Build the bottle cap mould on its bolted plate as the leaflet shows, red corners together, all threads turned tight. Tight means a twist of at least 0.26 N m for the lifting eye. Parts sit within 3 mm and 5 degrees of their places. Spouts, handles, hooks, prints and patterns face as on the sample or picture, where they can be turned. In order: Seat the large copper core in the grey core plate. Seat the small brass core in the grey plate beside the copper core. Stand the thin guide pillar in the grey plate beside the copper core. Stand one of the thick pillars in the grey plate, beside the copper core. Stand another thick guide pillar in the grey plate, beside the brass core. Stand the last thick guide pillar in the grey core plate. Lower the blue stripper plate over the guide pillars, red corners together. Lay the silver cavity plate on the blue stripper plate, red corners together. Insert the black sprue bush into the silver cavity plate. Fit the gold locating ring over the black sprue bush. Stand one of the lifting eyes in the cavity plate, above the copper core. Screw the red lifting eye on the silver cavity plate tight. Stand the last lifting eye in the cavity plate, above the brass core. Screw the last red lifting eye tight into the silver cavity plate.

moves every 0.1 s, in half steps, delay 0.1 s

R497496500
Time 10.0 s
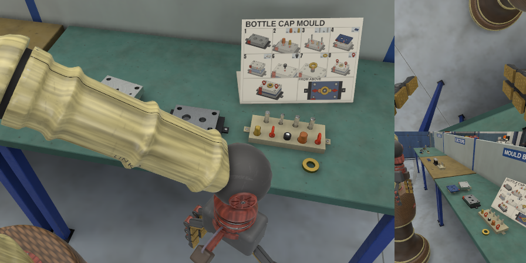C548 R511664318500600499420500560132e421542317

B502499500
B506498500
B512496500
B519494500
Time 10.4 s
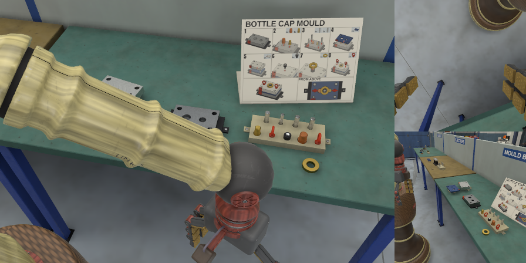C548 R513663319500600500420500560132e422542318

B525491500
B531489501
B536487501
B540486501
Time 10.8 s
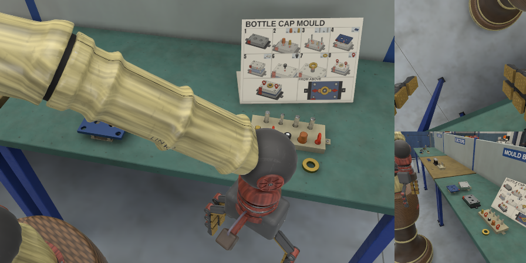C548 R522663326500600499420500560132e430542324

B543485500
B545484500
B547484501
B548484501
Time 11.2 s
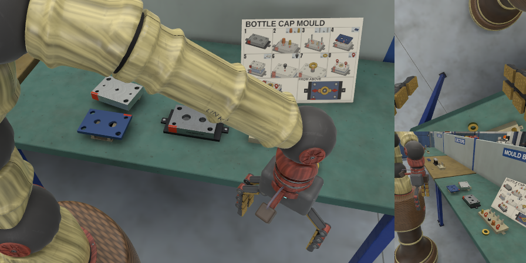C548 R538663336500600499420500560132e445542334

B548484501
B546484500
B544484500
B541485500
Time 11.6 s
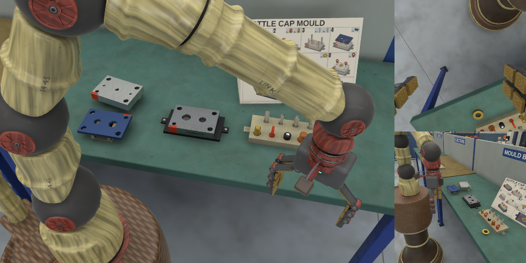C548 R555664348500600499420500560132e462542345

B537487501
B533489501
B528490501
B522492500
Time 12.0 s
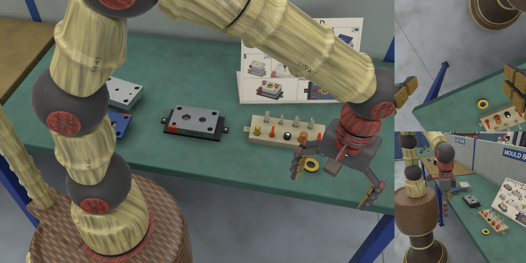C548 R568663357500600499420500560132e475542355

B515495500
B509497500
hold
hold
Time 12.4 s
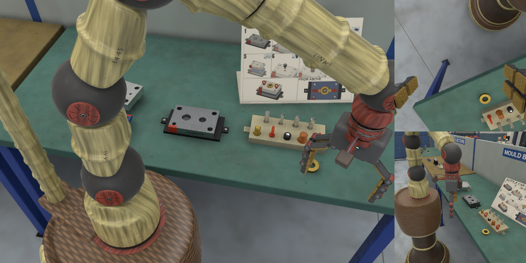C548 R573663361500600499420500560132e481542359

R497498500
hold
hold
hold
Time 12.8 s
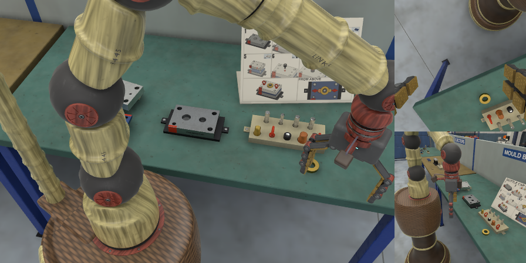C548 R573663360500600499420500560132e482542359

hold
hold
R499506518500498500460
R501518542500494500460
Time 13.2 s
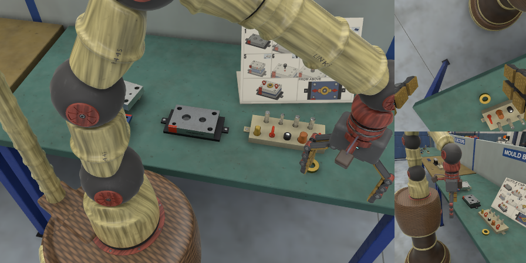C548 R573664361500600499420500560132e482542359

R505526561500492500460
R504528566500490500500
R504530569502490499460
R503530568502490499460
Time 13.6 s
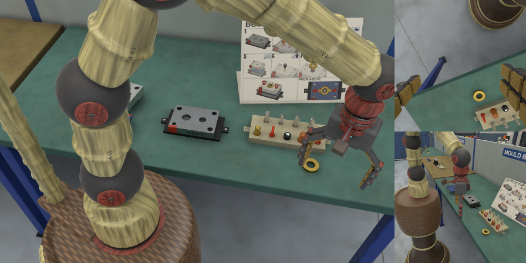C548 R575670373499600499416500555121e486544362

R503528568502490499460
R504530566502490499460
R506530568502490499460
R504530569503490500460
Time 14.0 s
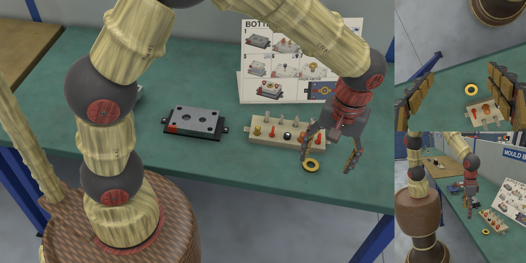C548 R576677387500600499413501549085e492547367

R504530569503490500460
R503530568502490499468
R504530566502490499500
R506530568502490499500
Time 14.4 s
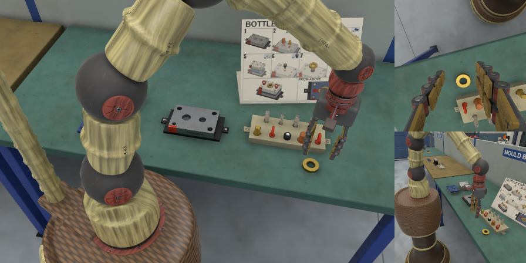C548 R578683402500600499409500542048e498550374

R506530568502490499500
R504528569502490499500
R503528568502490499500
R504528566502490499500
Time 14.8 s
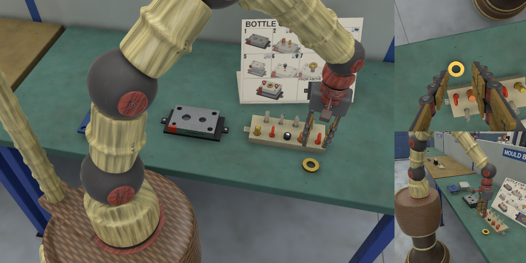C548 R580690416500600499407500536039e504555381

R506530568503490500500
R504530569503490500500
R506530568502492499500
R504530566502492499500
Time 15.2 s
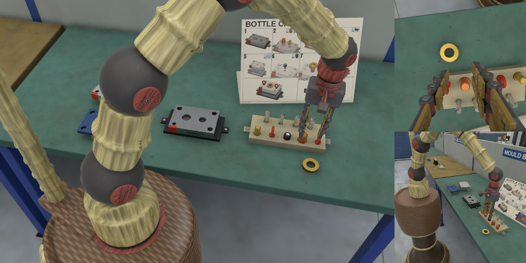C548 R582697430500600500404500529039e510561389

R504532562502490499500
R503534555502490499500
R501536542
R500534527502496499500
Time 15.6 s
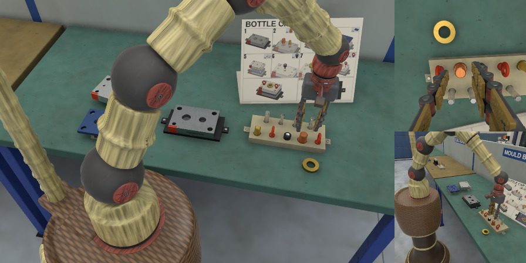C548 R583705443500600500403500523039e514568398

R498520511
R497506502
hold
hold
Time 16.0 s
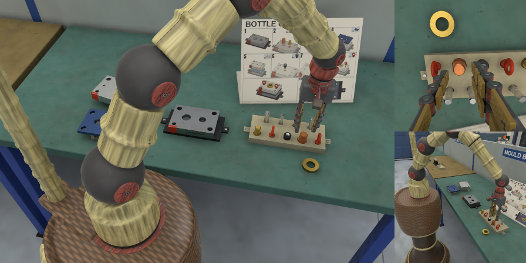C548 R583709445500600500402500522039e516571401

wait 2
R499496498
R497494500
hold
R496494498
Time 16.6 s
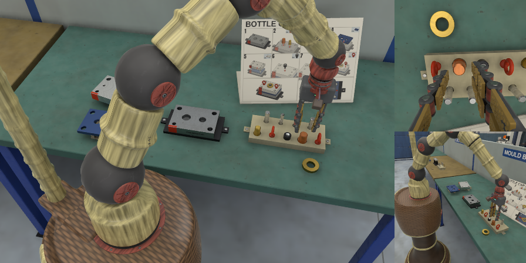C548 R583709445500600500402500522039e516571401

hold
hold
R500510500
R503524500498502501500
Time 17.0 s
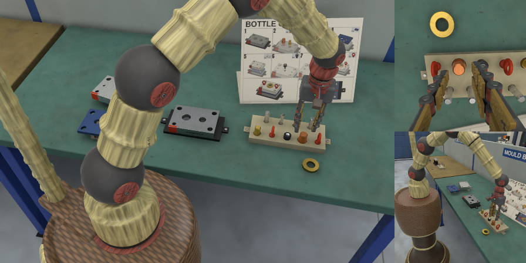C548 R583709445500600500402500522039e516571401

R502534499
R502536499500500500500
R498534497
R497528500
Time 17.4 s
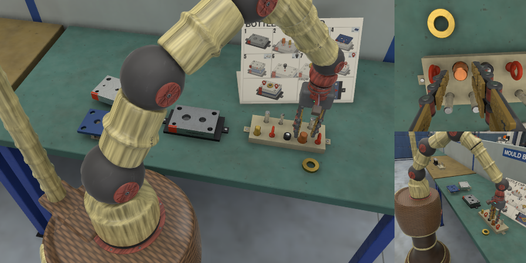C548 R584716445499600499402500522039e519575403

R497514500
hold
hold
R497496500
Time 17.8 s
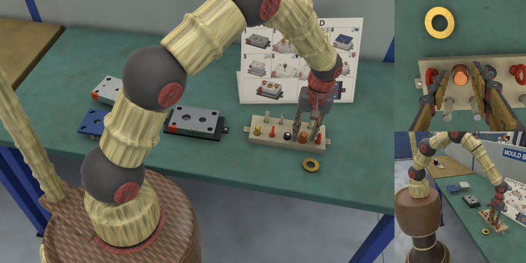C548 R584720445500600500402500522039e521577403

R497496500500500500461
hold
hold
hold
hold
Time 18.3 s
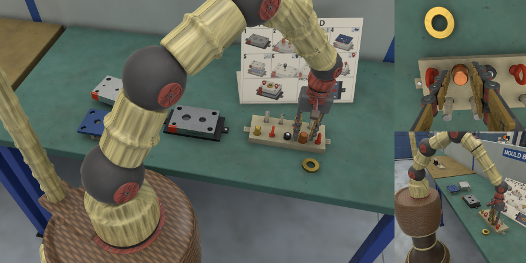C548 R584719445500600500402500522031e521577404

hold
hold
hold
hold
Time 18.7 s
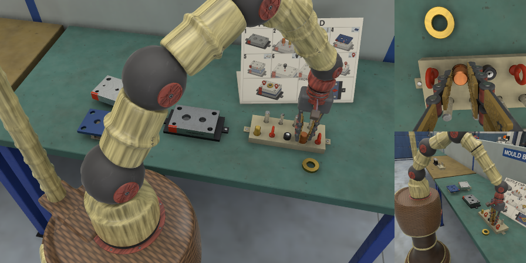C548 R584719445500600500402500522025e521577404

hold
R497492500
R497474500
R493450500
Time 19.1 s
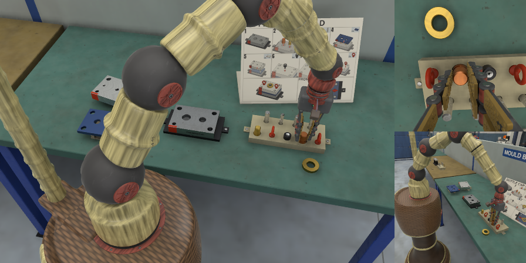C548 R584719445499600500402500522024e521577403

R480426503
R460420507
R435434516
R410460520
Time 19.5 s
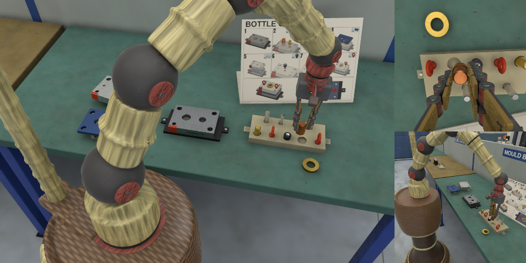C548 R579705446500600500402500522013e514569401

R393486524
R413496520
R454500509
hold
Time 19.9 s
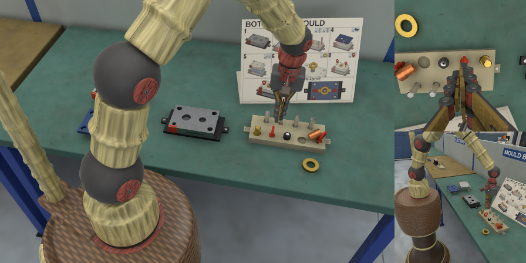C548 R561702451501600500402501522000e503562401

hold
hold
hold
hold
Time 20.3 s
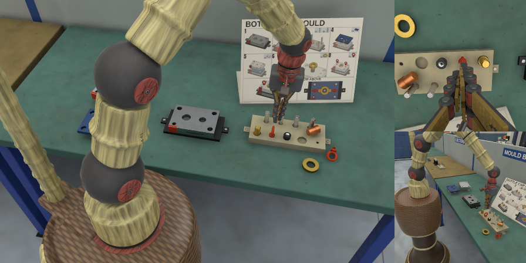C548 R561703451500600500402500522000e502562401

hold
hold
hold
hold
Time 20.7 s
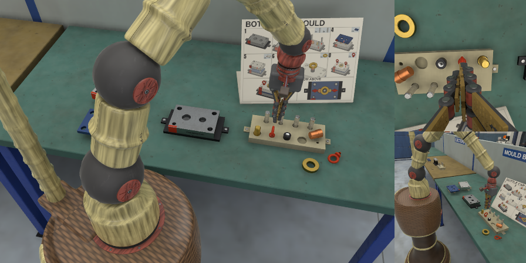C548 R561703451500600500402500522000e502562401

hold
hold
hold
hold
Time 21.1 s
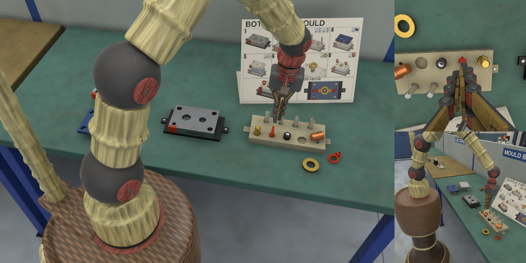C548 R561703451500600500402500522000e502562401

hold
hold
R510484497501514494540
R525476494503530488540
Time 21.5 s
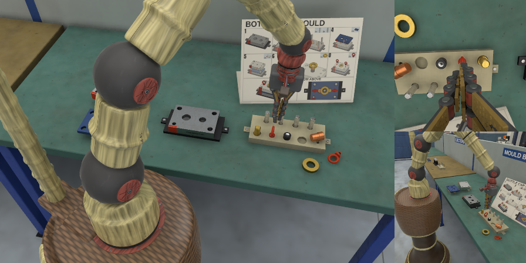C548 R561703451500600500403500523000e502562401

R542484489506548481540
R551504485509560476540
R559516486514566475540
R562518486518568474537
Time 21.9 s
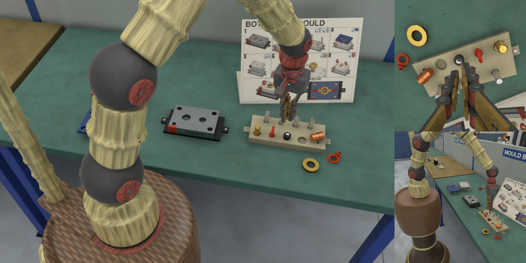C548 R570701449514599502418511556008e501561399

R562518486521568475500
R559516486524566475500
R559518486527564475500
R555522487528560477500
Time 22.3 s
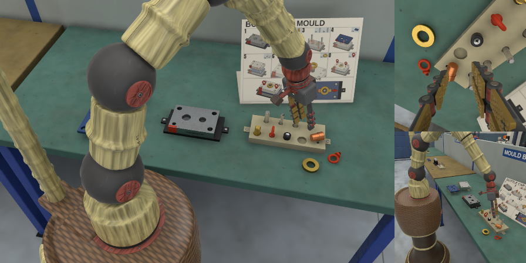C548 R583706447533594506454510588042e503564398

R543528491523546481500
R527534493515530486500
R512524496507516492500
R503508498
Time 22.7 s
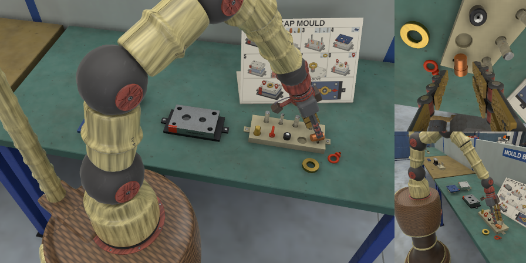C548 R591712445545589507482501598042e504571397

R499496498502500499500
hold
R499496498
hold
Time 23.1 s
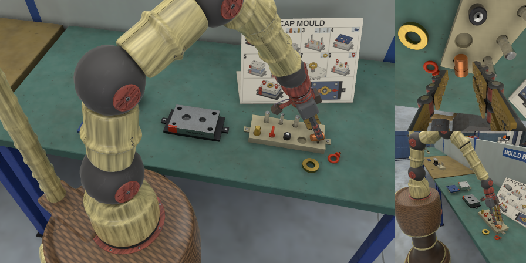C548 R591713445545589508483500599042e504573397

R498508501
R500518503
R498528501
R500528500
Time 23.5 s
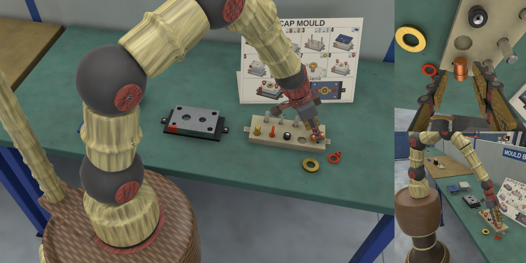C548 R591715445545589508483500599042e505574398

R498530497
R499524498
R496514498
hold
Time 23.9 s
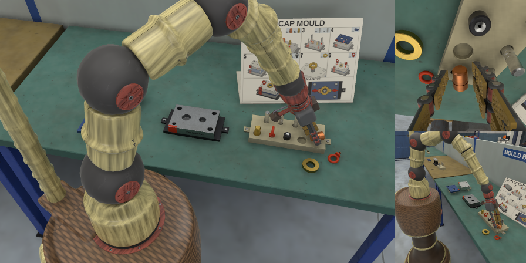C548 R591721446545589508483500599041e506579399

hold
R498504497497498500478
hold
hold
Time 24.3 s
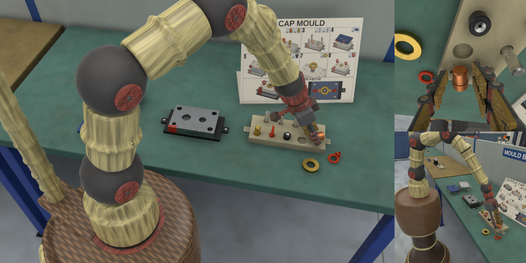C548 R591721446546589508483500598041e506579399

hold
hold
hold
hold
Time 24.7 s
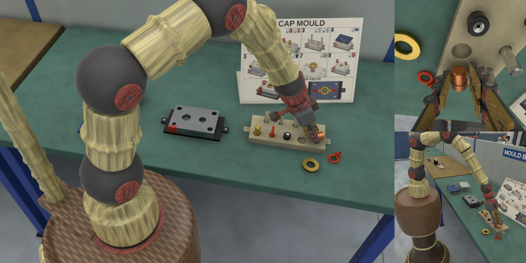C548 R591721446546589509483499598027e506579399

hold
hold
hold
hold
R498490494
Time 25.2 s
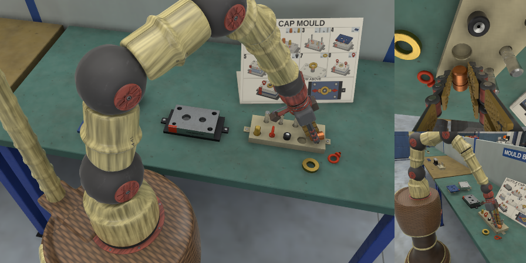C548 R591721446546588509482500598026e506579399

R498476494
R500462497
R499458498
R496470498
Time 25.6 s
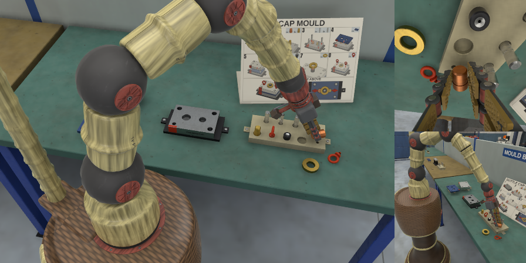C548 R591717445546589508482501598026e505577398

hold
hold
hold
R499476498498502511500
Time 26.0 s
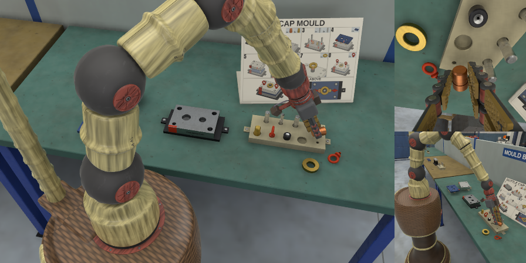C548 R591714445546589508483501598026e504574398

R499456498496502525500e526472505
R499438498495500536500
R493430500492500546500
R476422505494502549500
